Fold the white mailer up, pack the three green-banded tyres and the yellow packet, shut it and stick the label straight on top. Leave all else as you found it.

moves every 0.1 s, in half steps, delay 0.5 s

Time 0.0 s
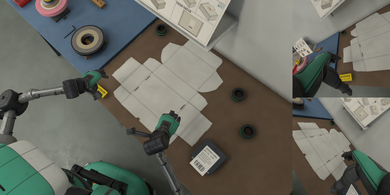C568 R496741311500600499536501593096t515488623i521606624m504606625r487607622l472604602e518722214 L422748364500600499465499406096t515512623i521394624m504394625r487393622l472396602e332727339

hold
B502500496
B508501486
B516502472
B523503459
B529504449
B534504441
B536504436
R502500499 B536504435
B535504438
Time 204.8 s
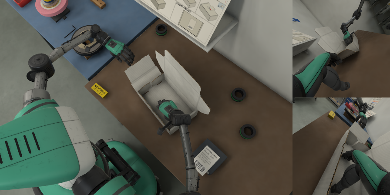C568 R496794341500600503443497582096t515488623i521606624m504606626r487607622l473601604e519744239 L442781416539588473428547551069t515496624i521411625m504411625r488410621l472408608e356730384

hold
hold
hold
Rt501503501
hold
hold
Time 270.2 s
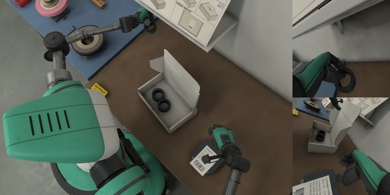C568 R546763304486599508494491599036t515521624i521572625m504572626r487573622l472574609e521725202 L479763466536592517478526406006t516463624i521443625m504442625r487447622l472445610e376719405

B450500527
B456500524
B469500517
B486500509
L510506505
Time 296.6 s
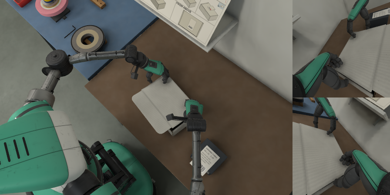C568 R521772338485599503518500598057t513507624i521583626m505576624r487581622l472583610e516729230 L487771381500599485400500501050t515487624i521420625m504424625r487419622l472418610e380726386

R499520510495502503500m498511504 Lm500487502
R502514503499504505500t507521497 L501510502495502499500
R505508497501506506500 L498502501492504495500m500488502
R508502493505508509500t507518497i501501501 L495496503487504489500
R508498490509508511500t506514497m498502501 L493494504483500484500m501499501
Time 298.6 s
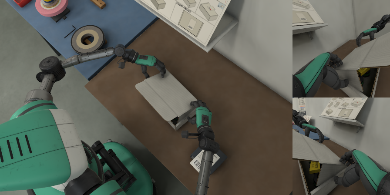C568 R526770338465583543529466589052t515513625i521580626m505581625r487581622l472583610e512738216 L485769385535583457407534490052t515487624i521420625m504420625r487419622l472418610e366736384

Rm499498499
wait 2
R498504501488498496500 L501504497508502509500
R498508504477496488500e514474522 L501506497517502520500
R499510505470494485500 L502508499520502525500
R498510504470494485500m500499501 L500510500523502526500
R498512504470494485500 L500512500523504526500
R499512505469496484500 L502508499522504524500
R499512505469496484500 L503508501520502525500
R500512504471496487500m499501501 L502508499520502525500
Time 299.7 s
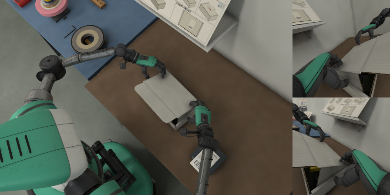C568 R526771338468588536526472592052t515513625i521580626m504580624r487581622l472583610e513735218 L485770385528588461404528493052t515487624i521420625m504419625r487419622l472418610e367734384

R501510502481496493500 L502506499514502515500
Rm499502502 Lm500501501
R502510496497500499500
R503510498m499503502
L501504502t500503500i500497500m499498501r500496500l500496500
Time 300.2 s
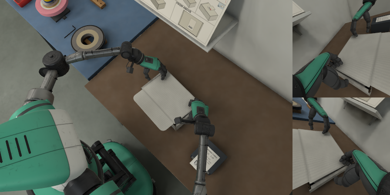C568 R525773338480598509519495598051t515513625i521580626m504579624r487581622l472583610e516730227 L484773386505598479400505499052t515487624i521420625m504419625r487419622l472418610e375728386

L501498502t500509500i500491500m499491501r500491500l500491499
L503490501499500503500m499489500
Rm498504502 L519472500504502507500m500490500
L537460499511506510500m500498499
L550466498518512515500m501502500
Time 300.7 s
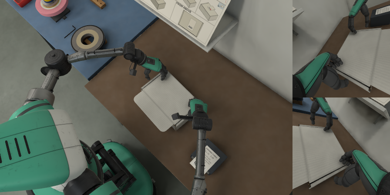C568 R525773338485599502517501599051t515513625i521580626m505579625r487581622l472583610e516729231 L484773386499599485400499500052t515487624i521420625m504419625r487419622l472418610e378726386

Rm498505502 L553482498524514520500
L551488499527514521500e585464474
Rm498505502 L549492500527514521500e584464468
L549498500525514522500
Rm499506502 L549506500523514523500
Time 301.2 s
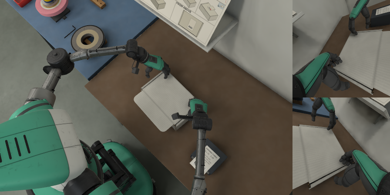C568 R525773338485599502517501599051t515513625i521580626m504579625r487581622l472583610e516729231 L487768386495599489400495502071t515496624i521411625m504408626r487411622l472409608e383723386

L548514501522514524500
L539524499519512524500
L516548492514508515500
Rm498506502 L494566487
Rm498506502 L489566493
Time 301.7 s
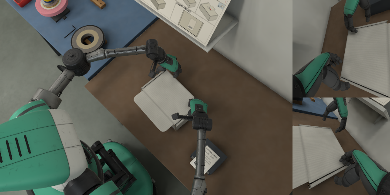C568 R526773338485599502517501599051t515513625i521580626m504579625r487581622l472583610e516729231 L500765387474596512404473511070t515496624i521411625m504411626r487411622l472409608e407715378

L495550499
L499530498
Rm499507502 Li502502500
Lt501498500i502502500
hold
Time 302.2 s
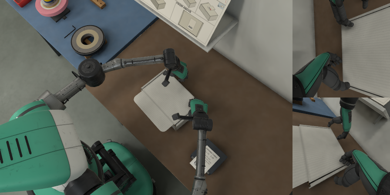C568 R526773338485599502517500599052t515513625i521580626m504580625r487581622l472583610e516729231 L506774386461588528411456515070t515496624i521411625m504411626r487411622l472409608e422717366

R500506500t500503500i500497500m500500501r500497500l500499500 L499508498498502501500t502497501i503502501
R493482500501498502500t500505500i500495500m500496500r500495500l500497500 Li503503501
R479458501505492501500i500495500m500495500r500495500 Lt502496501
R456458501513484499500t500504500i500494500m500494500r500494500l500497500 Lt501497500i502501500r500501500l500501500
R434480500520478495500t500504500i500494500m500494500r500494500l500497500e496500470 Lt501492500i501502500m500502499r500505500l500505501
R427494500523476495500t500504500i500494500m500494500r500494500l500497500e495506468 Lt501486500i500505500m500503499
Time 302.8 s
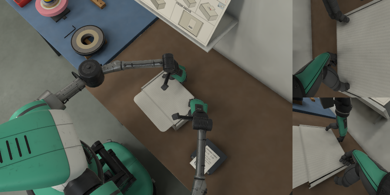C568 R526773338485599502517501599052t515513625i521580626m504580625r487581622l472583610e516729230 L505779386461588528411456514072t514498624i520410625m504411626r487411622l472409608e421719367

R428498501523476495500t500504500i500494500m500494500r500494500l500497500e494510471 Lt501484500i500507500m500503499
R428500501523474495500t500504500i500494500m500494500r500494500l500497500 Lt501489500i501505500m500501500
R428498501523474495500t500505500i500494500m500494500r500494500l500497500 Lt501492501i501504501
R428498501524474497500t500505500i500493500m500494500r500494500l500497500 Lt501495501i501502501m500499501
R428498501524474497500t500505500i500493500m500494500r500494500l500496500 Lt501496501m500498501
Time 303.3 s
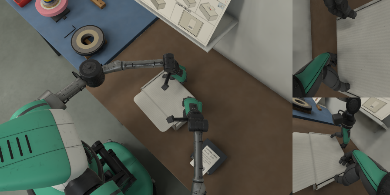C568 R517767338486599509506492599039t515519625i521572626m504573626r487573622l472579610e516729226 L505780386461588528411456514072t515498624i521410625m504411625r487412622l472411609e421719367

R428500501523474495500t500505500i500493500m500494500r500494500l500496500 Lt501497500i502501500
R428500501523476495500t500505500i500493500m500494500r500494499l500496500 Lt501493501i502503500
R429500503523476495500t500505500i500493500m500494500r500494499l500495500 Lt501489500i501505500m500502499
R431500502523474495500t500505499i500494499m500494499r500494500l500495500
R430498500521474496500t499505500m500494499r500495500l500494500 Lt501491500i501504500
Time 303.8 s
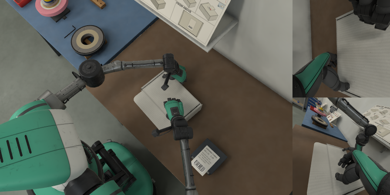C568 R497766339486595527482470594023t515526625i521563626m504564626r487564622l472574610e514732220 L505779386461588528412456514070t514497624i519410626m504413625r487415622l472413609e421719367

R431500502521474496500t499505500l500494500 Lt501493500i502503500m500499500
R437512503521478496500t500504500l501494500 Lt501495501i502502501
R447520502518482499500t500505500l501493499 Lt501496501
R469516500509488499500t500505500l501493499e493516504 Lt501497500i501501500m500499500
R491506501t500502499l500494500 Lt501495501i501502500
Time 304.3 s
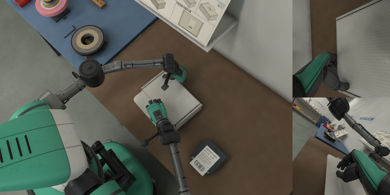C568 R478766339482588544460453578005t516533625i521552626m504554626r487555622l472567610e512737218 L505779386461588528411456514070t514497624i519410625m504413625r487415622l472413609e421719367

Rt501510496i499494498m500497499l500496500 Lt501491501i501504500m499500500
R500500500500500500500t503521491i498488495m501494497 Lt501492501i501503500
R500502500t503524489i498486494m501494497
R497518499t502514495i499491497m500497499 Lt501491500i501504500m500501500
R497536499502500499500t501503499i501496499m500499500
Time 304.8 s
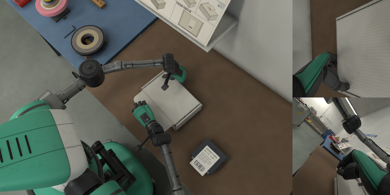C568 R463768340475581553446442561000t515539625i521551625m504551625r487551621l473557609e509744220 L505780386461588528411456514071t514498624i520410626m504412625r487415622l472413609e421719367

R500544500506500491500t501499500i502497499m500501500 Lt501492500i502503500
R501546502513502483500i501498499 Lt501494501m500499501
R501546502520502476500 Lt501496501i502502501
R503544501523500472500 Li501501501
R508544505523500472500m500499500 Lt501497500
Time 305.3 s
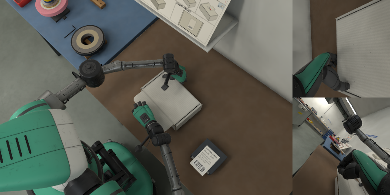C568 R463769340475581553445442561000t514544623i520551626m504549625r487551621l472553609e509745220 L505780386461587528412456514071t514497624i519410625m503412625r487415622l472413609e421719367

R512544509523500472500 Lt502493500i501503500
R516544511522500470500 Lt502488500i502506500m501502499
R517540513520502471500 L500506500
R518528515517502478500t501502499i499498499 L500498500t502491501i502504501m500501500
R518512515513502483500 L502488499t502494501i501503500m500499500
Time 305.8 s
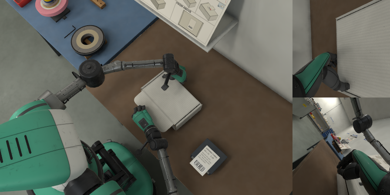C568 R463781340488575565436444553000t514541623i522551626m504550625r487552622l472553609e505751217 L505779386461587528412456514072t514498624i520410625m504412626r487415622l472413609e421719367

R517494513511500487500e498504504 L502482499t501497500i501503500
R516480511510500489500e505496504 L501480497t501501500i501504500m500498500
R517472513510502489500e505496504 L498484497i502505501
R520472514509502488500e503500505 L497488495t501503500
R521472515511502487500e501502506 L495490496i503507501
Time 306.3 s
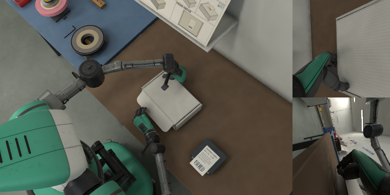C568 R466790343505561579423452542000t515541623i522551625m504549625r487552622l473553609e497761215 L505779386461587528412455514069t514496624i520409625m504413625r487415622l472413609e421719366

R522474517512502488500 L498492497t501501500
R525474518508502490500 L498492497t501498500i502510501m500501500
R525478518505500492500 Lt501496500
R526478519504500495500 L497494495
R524478520503502498500 Lt502498500i502508501
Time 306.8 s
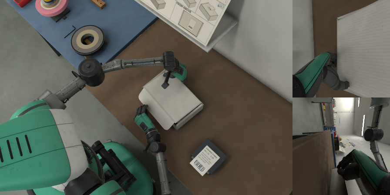C568 R469786346511552585418457537000t515541623i521551625m504549625r487552622l473553609e497761215 L505775386461588528411456514072t514494625i518402624m504411625r487415622l472413609e421717367

R523478519503502498500 Lt502500500i502507501
R521482515i500497499 L498498497t502501500i502506501m500499500
R521484515 Lt503502501
R518484515t501503500 Li502505501
R514488512t501506499i499495499
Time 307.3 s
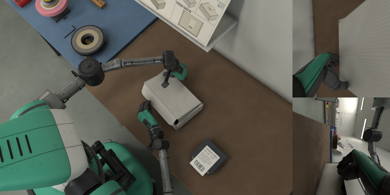C568 R474780350515545588414462534000t515541623i521551625m504549625r487552621l473553609e497762217 L505774386461587528412456514070t513493624i519404624m504412625r487415622l472413609e421717367

Lt503500500
Lt503496500i502508501m500501500
R508496505 Lt504491500i502510501m500503500
R508496505499502503500 L498502497
R506496506499506510500 Lt503493501i502509501m500501500
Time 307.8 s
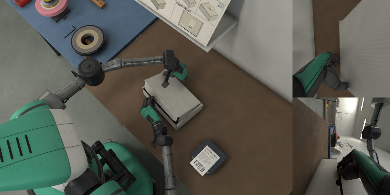C568 R479776353516543589414462534000t516542623i522552626m504549625r487552621l473553609e498761221 L505773386461587529412456514071t512494625i519406625m504411625r487415622l472413609e421716367

R503496505497510518500 L499504498t503497501i502508501m500499500
R503496505497510523500t500505498m500498499 L499506498t503499500i502507501
R502496503497510525500t501507498i499493497 L500506500t503500500i502506501m500498500
R499498503497512525500t501508497i499493497r501498499 L500506500497500499500t503495500i502507501m500500499
R499498503497512525500t502509497i499492497m500498499e512486500 L500506500t503495500
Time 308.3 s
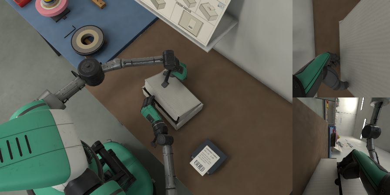C568 R479775354516544589414462534000t516544623i521552626m504550625r487552621l473553609e498761221 L505773386461587529412456514068t512493624i519406625m504414625r487415622l472413609e421716367

R499500503491508524500t502510496m500497499 L499508498i501506500m500501500
R500502500486502523500t502511496i499491497 L499510498t502498500i501505500m500499501
R500504500481500523500t502512495i499490496m501497498 L497510499t502500500i501503500
R502506499481500523500t502513495m501497498 L497512499t502501500
R502508499485500518500t503514494i499489495 L497514499t502502500i502502500m500499500
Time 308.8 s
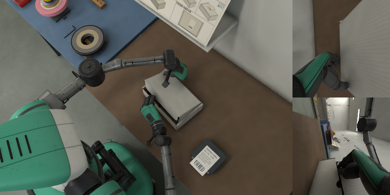C568 R478775354514549586426447543000t514543624i521551626m504549625r487553622l473553609e498761220 L506773386461588528412456514069t513494625i520408625m504412625r487415622l472413609e422716366

R498510497490500511500t502507497i499493497m500498499r500501500 L497518499t501502500i502501500
R498508497t501500500i500497499m499500500 L497520499t501502500
R499504498i500497499 L497520499
R500500500499500503500r499501501
Rt500501499i500497499m501500500r499502501 Lt502499501
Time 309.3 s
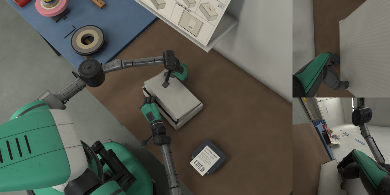C568 R477776353506562579439440552000t514544623i521551626m504549625r488551621l477553608e506751222 L506774386461588528411456514067t514493624i519409625m504412625r487415622l472413609e422717366

Rr500501501
hold
L495512503t503495501i501503501
R500494496 L498516504t503490501i501505501m500502500
R495490489 L498522504t503486501i501507501m500503500
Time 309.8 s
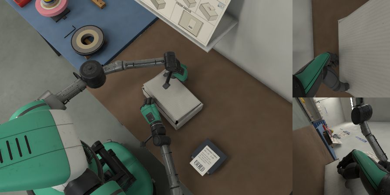C568 R476779352503565576442439554000t514543624i521552626m503550625r488551621l478552608e507750222 L506776386461587528412456514072t513498624i520409625m504411625r487415622l472413609e423718365

R492488486r500499500 L500522504t502483500i501508501m500503500
R488490484e524454497 L503520505499500498500
R490490483e526446501 L505520504i501506500m500502500r500501500l500501500
R495488480499502503500e520448495 L505520501t502490500i501504500r500502500l500502500
R513484471500510512500e509460473 Lt501492500i501501500l500502500
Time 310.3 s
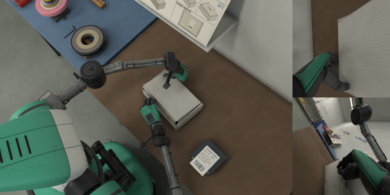C568 R475778351503565576442439554000t514542623i522551626m504550625r488552622l476552609e507750222 L506777386460587528412455514072t514498625i519410625m504412625r487415622l472413609e423718365

R533480459499518522500 L501516502t501492500i501500500r500503500l500502500
R542476453499522526500 Lt501493500i501499500
R545474454501524525500 Lt502493501
R543476455501524525500 Lt502493501i501499500m500499500
R543476455499524526500 Lt502494501i501499500
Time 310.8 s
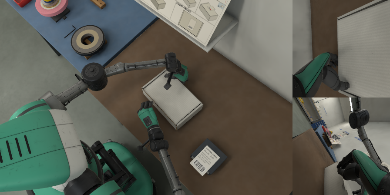C568 R473775345503565576444438555000t514542623i522551626m504550625r488551622l473553609e512738220 L507780387460587528412455514065t514496624i520416626m504415625r487417622l472415609e425720363

R543476455501524525500t501502500
R543476455501524525500 Li500499500
R542476453499524526500
R540476457500522523500 Lt502494501
R525486476501514513500
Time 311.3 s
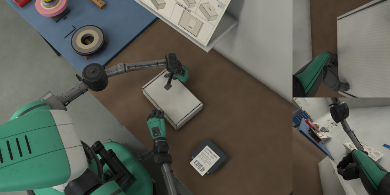C568 R485768333504566575473428564000t514542623i522551626m504550625r488551622l473553609e510731205 L508780386460587528412455514068t513499624i520415626m504415625r487419622l473417609e425720362

R509496492500506504500
Li501499500
hold
hold
hold
